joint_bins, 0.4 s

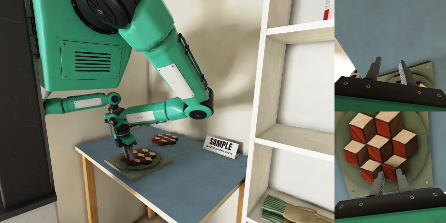R joints 51 -6 -117 97 -145 82 -68, 267 146 56, 23 4 -97, 13 -99 -1, 28. L joints -27 30 5 125 29 -96 81, 298 382 102, 0 0 -100, 92 -38 0, 42. Torso joints 898. Camera -94 -607 452, 60 77 -21, 79 -62 0

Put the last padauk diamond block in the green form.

126 128 126 124 126 124 127 0 128 128 128 128 128 128 128 97 128
